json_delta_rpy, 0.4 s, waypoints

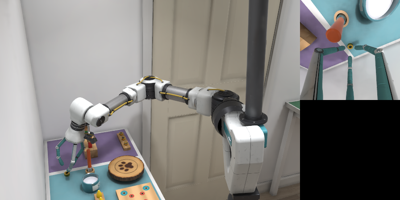R 715 -187 851, 29 0 -96, 61 77 19, 37, tips 0 -25 199, 22 12 200, -21 12 199. Base. Camera 348 857 1664, 1 -91 -42, -100 -2 2

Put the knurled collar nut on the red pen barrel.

{"arm": {"position": {"x": 7.3, "y": 2.0, "z": -27.1}, "rotation": {"roll": -0.4, "pitch": 16.8, "yaw": 0.0}, "thumb": {"thumb_x": 0.0, "thumb_y": -0.1, "thumb_z": 0.4}, "index": {"index_x": 0.1, "index_y": 0.0, "index_z": -0.1}, "middle": {"middle_x": 0.2, "middle_y": -0.4, "middle_z": 0.3}}, "base": {"forward": -0.1, "left": -0.1, "turn_left": 0.0}}
